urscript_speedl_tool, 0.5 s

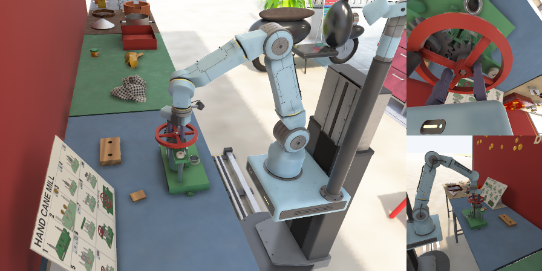R -47 650 949, -1 100 0, 86 1 -51, 42. Base. Camera 1650, 3 57 82, 100 -5 0

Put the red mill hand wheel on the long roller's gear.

speedl(in_tool([0.045, 0.043, -0.097, 0.00, 0.12, 0.00]), a=5)
rq_move(44)
set_base([0.000, 0.000, 0.000])
